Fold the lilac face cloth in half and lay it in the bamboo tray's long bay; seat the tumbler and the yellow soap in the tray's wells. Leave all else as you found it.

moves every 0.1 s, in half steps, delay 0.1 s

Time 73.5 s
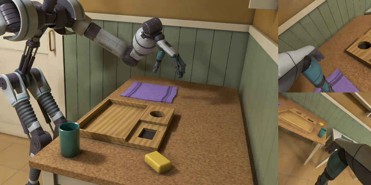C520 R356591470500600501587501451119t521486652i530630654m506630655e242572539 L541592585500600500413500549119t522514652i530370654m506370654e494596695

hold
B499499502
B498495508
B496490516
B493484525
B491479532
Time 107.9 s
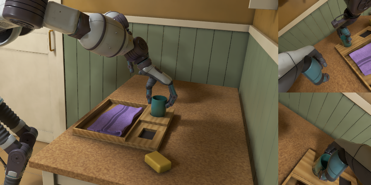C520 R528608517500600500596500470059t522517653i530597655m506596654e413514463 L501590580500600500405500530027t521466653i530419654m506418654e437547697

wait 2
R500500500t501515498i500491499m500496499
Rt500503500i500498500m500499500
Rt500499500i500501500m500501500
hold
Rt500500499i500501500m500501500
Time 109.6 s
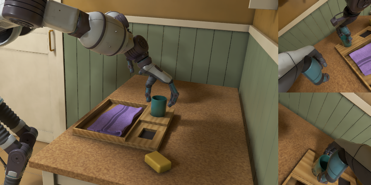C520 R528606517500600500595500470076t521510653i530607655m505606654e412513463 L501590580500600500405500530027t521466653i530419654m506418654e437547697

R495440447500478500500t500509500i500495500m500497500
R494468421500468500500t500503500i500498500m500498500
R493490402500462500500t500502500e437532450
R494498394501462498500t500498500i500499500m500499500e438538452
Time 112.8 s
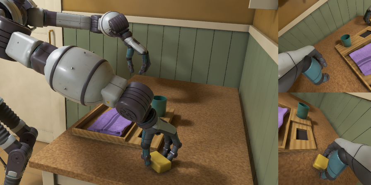C520 R520623432500600499583501555055t522521653i530596655m506596654e400537452 L501590580500600500405500530027t521466653i530419654m506418654e437547697

Rt500504500i500495500m500495500
Rt500504500i500499500m500495500
Rm500495500
Rt500499500m500495500
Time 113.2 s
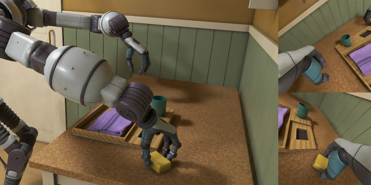C520 R520623432500600499583501555051t521522653i530594655m506594654e400537452 L501590580500600500405500530027t521466653i530419654m506418654e437547697

Rt500504499i500495499m500499499
Rt500511498i500491499m500498499
Rt501518497i500489498m500497499
Rt501516497m500496499
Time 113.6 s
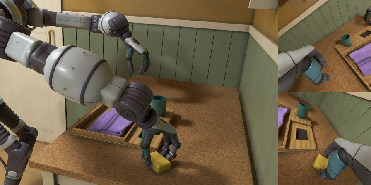C520 R520623432500600499583501555049t522523653i530592654m506592654e400537452 L501590580500600500405500530027t521466653i530419654m506418654e437547697

Rt501516497i500489498m500494499
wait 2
R500488500
R500472500
R499444502
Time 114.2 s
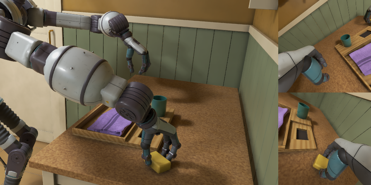C520 R520623432500600499583501555047t521524653i530591654m506592654e400537452 L501590580500600500405500530027t521466653i530419654m506418654e437547697

R500424506500504500500
R498422525500514500500e458472476
R494438540500526500500e443474469
R492464552500532500500
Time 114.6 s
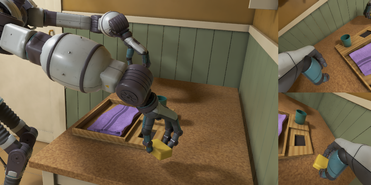C520 R520610433500600499586501552047t521524653i530591654m506592654e395532449 L501590580500600500405500530027t521466653i530419654m506418654e437547697

R495484556501536498500
R494500557500536500500
R494502559502536501500
R494500559503536499500
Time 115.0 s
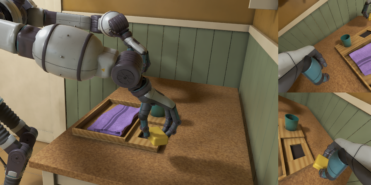C520 R519606444499600499595501530047t521524653i530591654m506592654e385528444 L501590580500600500405500530027t521466653i530419654m506418654e437547697

R492500559501536498500
R492500559500536500500
R492500559502538501500
R494500557502538501500
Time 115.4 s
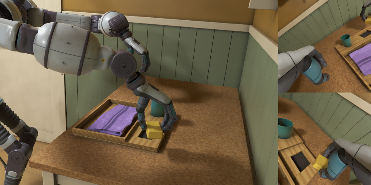C520 R517606456500600499600500505047t521524653i530591654m506592654e381526442 L501590580500600500405500530027t521466653i530419654m506418654e437547697

R494502557500536500500
R495504556500534500500
R494512553500530500500
R494526547500520500500
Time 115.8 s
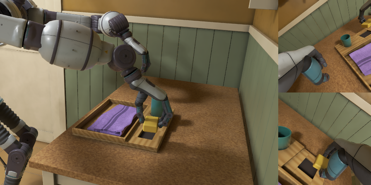C520 R516607467500600500598500479047t521524653i530591654m506592654e382524443 L501590580500600500405500530027t521466653i530419654m506418654e437547697

R494540540500510500500e519508507
R496542528e513510505
R497532520e509506503
R499514510e507496505
